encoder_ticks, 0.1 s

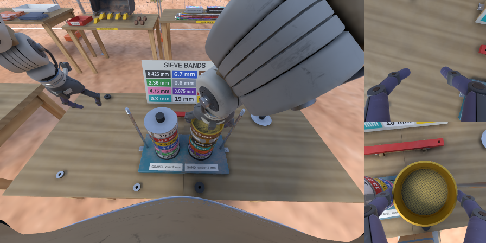R joints 137 -4 -103 124 -69 13 -45, 330 -74 227, 40 -8 -91, -17 -99 1, 101, tips 0 -59 146, 0 58 147. L joints 134 48 -131 109 -68 7 -109, 437 385 192, 27 7 -96, 26 -97 0, 53, tips 0 35 146, 0 -34 147. Torso joints 469. Base. Camera 97 4 546, 60 1 -80, 2 -100 0
3611,2002,875,3455,1259,2195,1538,101,0,-59,146,0,58,147,3570,2599,552,3291,1275,2130,802,53,0,35,146,0,-34,147,469,0,0,2048

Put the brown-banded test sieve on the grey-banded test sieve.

3609,2004,875,3454,1259,2194,1542,103,0,-62,146,0,60,147,3570,2599,552,3291,1275,2131,802,52,0,35,146,0,-34,147,469,0,0,2048
